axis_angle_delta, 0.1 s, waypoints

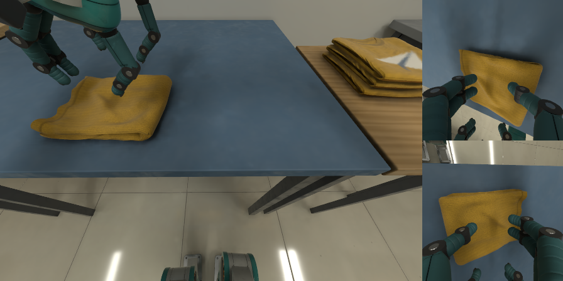R 384 184 104, 7 42 -91, 1 91 42, 50, tips 0 -34 145, 12 33 147, -12 33 147. L 496 176 106, -8 41 -91, 1 -91 -41, 49, tips 0 34 146, 12 -33 147, -12 -33 146. Base. Head 0 55. Camera 180 0 229, 57 0 -82, 0 -100 0

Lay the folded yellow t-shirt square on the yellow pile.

right position: -0.3 -1.0 0.0; rotation: -0.90 -0.36 0.24 0.6; gripper: 5.0; thumb: 0.0 0.0 0.0; index: 0.0 0.0 0.1; middle: 0.0 0.0 0.0
left position: -0.1 -1.0 -0.1; rotation: -0.74 0.31 -0.59 0.2; gripper: 5.0; thumb: 0.0 0.0 0.0; index: 0.0 0.0 0.1; middle: 0.0 0.0 0.1
head: -0.2 -0.4
